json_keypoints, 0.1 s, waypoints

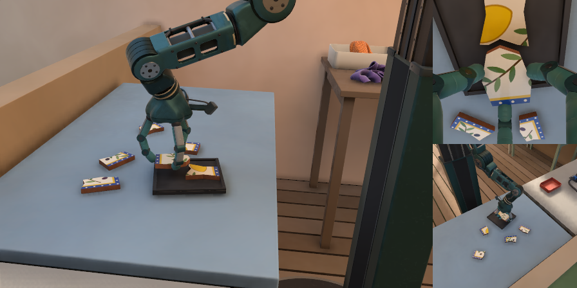R 417 72 54, 1 0 -100, 43 90 0, 56, tips 0 -35 152, 32 18 152, -32 18 152. Base. Camera 229 915 452, 9 -92 -39, -99 -11 3
{"arm": {"points": [416.0, 72.0, 174.1, 400.3, 37.9, 54.1, 433.0, 106.0, 54.2], "thumb": [0.0, -34.9, 152.2], "index": [31.8, 18.4, 152.1], "middle": [-31.7, 18.3, 152.3]}, "base": [0.0, 0.0, 0.000]}

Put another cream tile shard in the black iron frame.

{"arm": {"points": [416.2, 71.1, 170.0, 403.2, 43.8, 49.9, 430.6, 98.2, 50.0], "thumb": [0.0, -26.3, 149.8], "index": [20.6, 11.8, 149.1], "middle": [-20.6, 11.8, 149.4]}, "base": [0.5, 0.0, -0.001]}
